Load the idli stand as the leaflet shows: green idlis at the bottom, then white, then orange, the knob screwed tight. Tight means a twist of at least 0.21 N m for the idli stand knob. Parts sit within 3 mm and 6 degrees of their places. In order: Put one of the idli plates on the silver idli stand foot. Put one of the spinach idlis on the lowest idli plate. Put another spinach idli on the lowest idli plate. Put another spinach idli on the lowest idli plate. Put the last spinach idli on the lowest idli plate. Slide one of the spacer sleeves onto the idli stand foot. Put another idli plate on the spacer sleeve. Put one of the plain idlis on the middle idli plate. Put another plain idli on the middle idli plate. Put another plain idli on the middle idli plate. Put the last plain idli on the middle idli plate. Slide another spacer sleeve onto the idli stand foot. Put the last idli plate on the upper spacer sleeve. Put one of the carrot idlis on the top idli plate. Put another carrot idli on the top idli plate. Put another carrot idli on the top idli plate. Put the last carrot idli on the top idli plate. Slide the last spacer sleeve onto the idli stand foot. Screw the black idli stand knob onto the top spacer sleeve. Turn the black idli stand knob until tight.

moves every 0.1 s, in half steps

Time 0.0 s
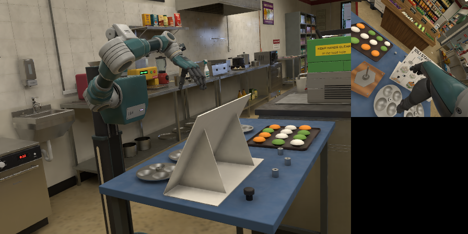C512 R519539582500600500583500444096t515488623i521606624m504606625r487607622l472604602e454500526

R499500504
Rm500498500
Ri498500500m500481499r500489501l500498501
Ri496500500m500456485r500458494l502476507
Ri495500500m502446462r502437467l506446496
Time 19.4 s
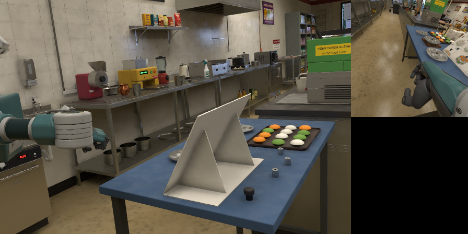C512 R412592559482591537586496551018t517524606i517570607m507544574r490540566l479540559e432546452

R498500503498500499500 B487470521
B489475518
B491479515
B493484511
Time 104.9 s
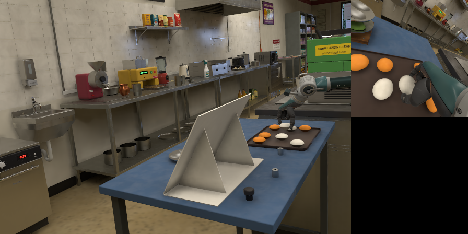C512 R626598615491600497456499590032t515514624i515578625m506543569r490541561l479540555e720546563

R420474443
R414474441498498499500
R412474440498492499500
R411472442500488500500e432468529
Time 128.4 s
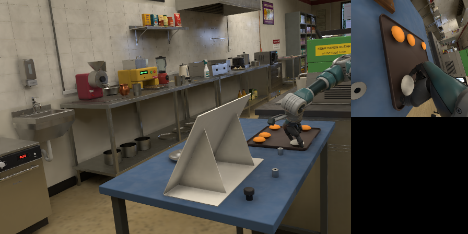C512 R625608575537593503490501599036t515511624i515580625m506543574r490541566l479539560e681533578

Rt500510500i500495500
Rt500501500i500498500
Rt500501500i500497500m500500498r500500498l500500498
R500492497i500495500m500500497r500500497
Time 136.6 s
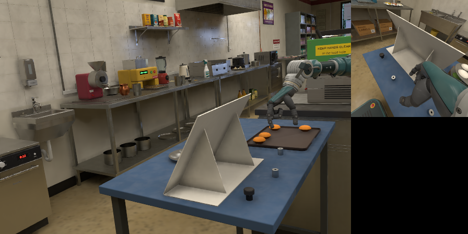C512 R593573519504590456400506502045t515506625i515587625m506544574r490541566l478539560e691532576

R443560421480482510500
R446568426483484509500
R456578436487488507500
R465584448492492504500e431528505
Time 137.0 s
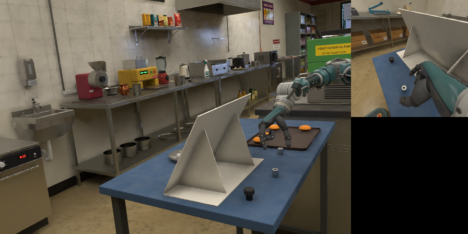C512 R582588505505585447400500490045t515506625i515587625m506544574r490541566l478539560e673536579

R477576467e449524501
R489562481499500502500e474526501
R497538490e492516501
hold
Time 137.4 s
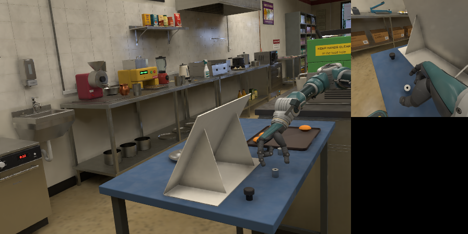C512 R579599502505584446401499489045t515506625i515587625m506544574r490541566l478539560e665541580

hold
hold
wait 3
R500502497
hold
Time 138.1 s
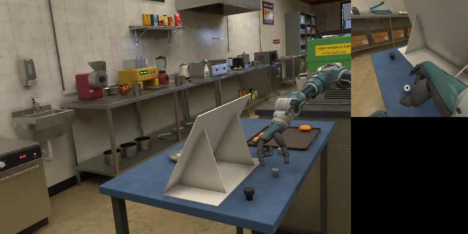C512 R579599502505584446401499490045t515506625i515587625m506544574r490541566l478539560e665541580

hold
hold
R502516497t500504500i500494500
R502534497t500510500i500488500
R500538497t500511500i500488500
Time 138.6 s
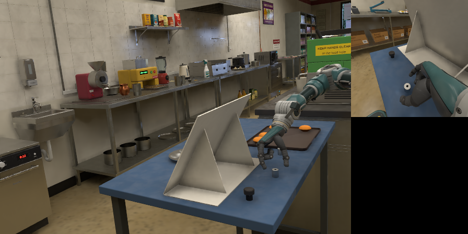C512 R580603502505584446401499490038t515510625i515581625m506544574r490541566l478539560e665543579

R500532497t500510500i500490500
R501518496t500509500i500495500
Rt500499500
Rt501505499i501491499m500500498r500500498l501500498
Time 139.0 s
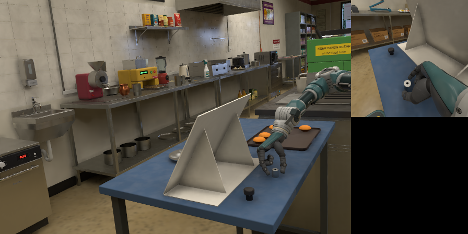C512 R579607502505584446401499490023t515521625i515572625m506544574r490541566l478539560e664545579

Rt500502500i500499500m499500500r500499500l501500500
Rt500506499i500496499m500500499r500500499l500500499
Rt500503500i499498500m500500501r500500501l500500501
Rt500507500i500492500
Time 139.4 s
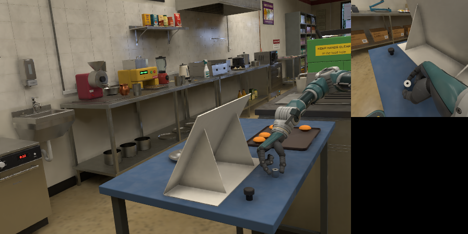C512 R579607502505584446401499490016t515524624i515567625m506544573r490540565l479539559e664545579

Rt500510501i501491501m500500501
Rt500510500i500496500
Rt500500499
Rt500503498i500494498m500500499r500500499l500500499
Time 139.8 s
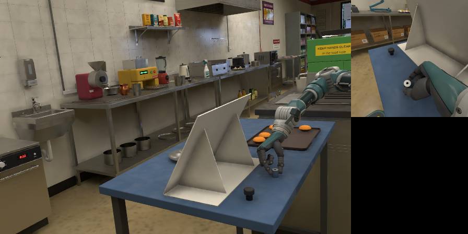C512 R579607502505584446401499490008t515530625i515563626m506544574r490540566l479539560e664545579

Rt501507498i502489497m500500497r500500497l500500497
R500498497t501511497i502489496
R500484497m500500497r500500497l501500497
R500470497t501513497i501490497m500500497r500500497
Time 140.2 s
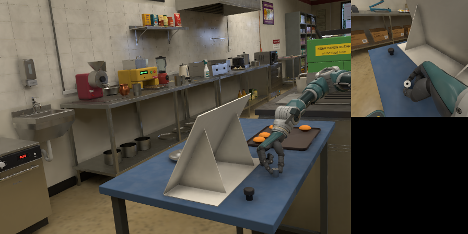C512 R579606502505584446401499490008t515530624i516560625m506544571r490540563l479539557e664544579

R502460497t501512497m500500497r500500497l501501498
R502458497m500500497r500500497l500500498
R500472497
Ri502488496m500500497r500501497l500500498
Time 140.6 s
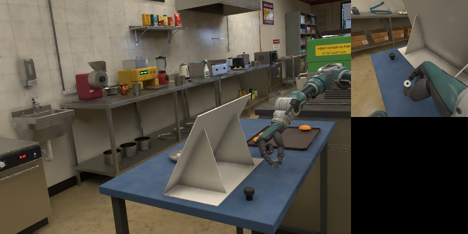C512 R579599502505584446401499490007t515530624i515561625m507544567r490540559l479540554e665541580

hold
Rm500500497l500501498
R504496498m500500497r499501498
R516484502
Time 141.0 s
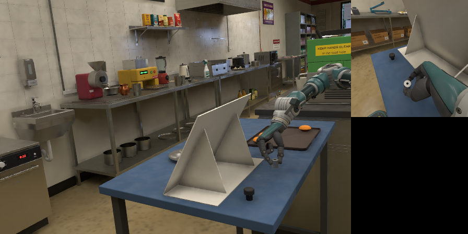C512 R580598502505584446401499490007t515530624i516561625m507544564r490541557l478541552e666541580

R529470512
R536458532m500501499r500502499l500501499
R536450555
R529450578e581490489
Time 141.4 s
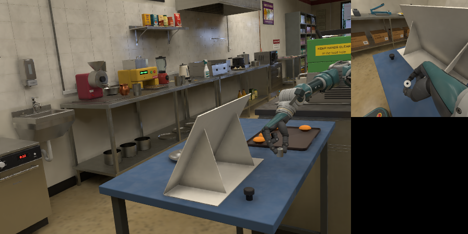C512 R586591507505584446401499490008t515530624i516561625m507545562r490543556l478541551e679539579

R519452590500502500500
R514456597500512500500
R513458598500524500500
R510460596501532498500
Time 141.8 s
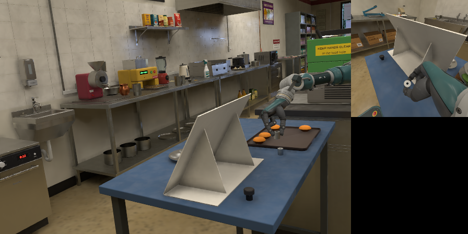C512 R590580531499584446400499500008t515530624i516561625m507545562r490543555l478542551e695539576

R508464592501534498500
R506466588500536500500
R504468584500538500500
R501468581501538498500
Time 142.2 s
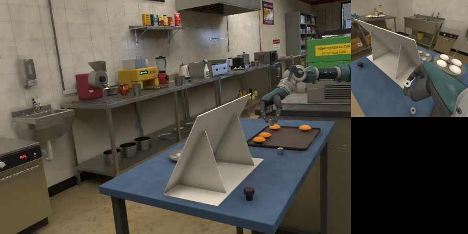C512 R591573551485584448404499527008t515530624i516561625m507545562r490543555l478542551e704540572

R496468580501538498500
R491470581500538500500
R483470581502538501500
R472468582503536500500e480482507
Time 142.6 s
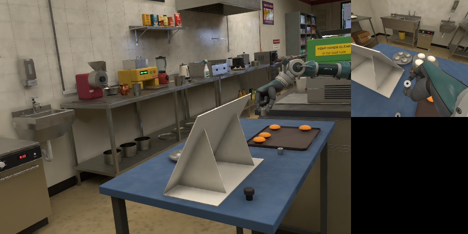C512 R588566570471584454415499553008t515530624i516561625m507545562r490543555l478542551e705540572

R461468584501534498500
R447470583500526500500
R434474576502518501500
R422478566502510501500
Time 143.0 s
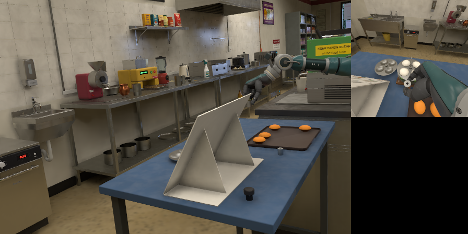C512 R579561586463584460426500568008t515530624i516561625m507545562r490543555l478542551e694535576

R413482557e409474516
R407484552
R405486548
R410496542
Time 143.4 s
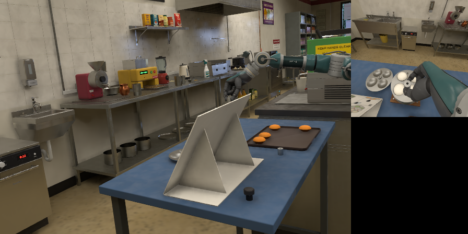C512 R557557601462584461428500570008t515530624i516561625m507545562r490543555l478542551e672530579

R422504536
R447516523
R471522511
R489514501
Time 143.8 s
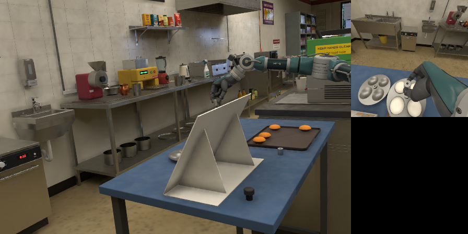C512 R545560608462584461428500570008t515530624i516561625m507545562r490543555l478542551e658531578

hold
R501500496
hold
hold
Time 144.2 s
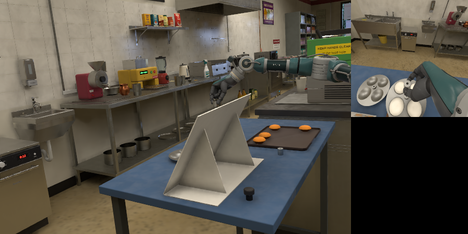C512 R545561608462584461428499570008t515530624i516561625m507545562r490543555l478542551e658531578

R500502497
R501506496503500500500
R501508496
R501508496
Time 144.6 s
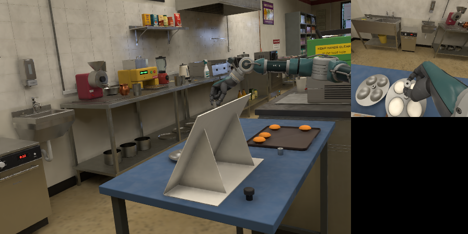C512 R545562608462584462428499570008t515530624i516561625m507545562r490543555l478542551e658532578

R501508496
R501506496
R502504497
hold
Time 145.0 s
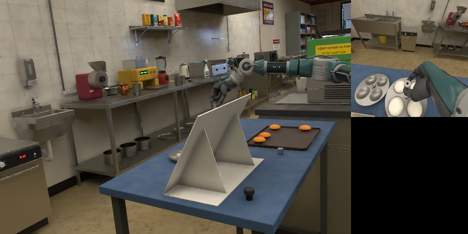C512 R545564608462584462428499570008t515530624i516561625m507545562r490543555l478542551e658532578

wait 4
R501496496
hold
hold
hold
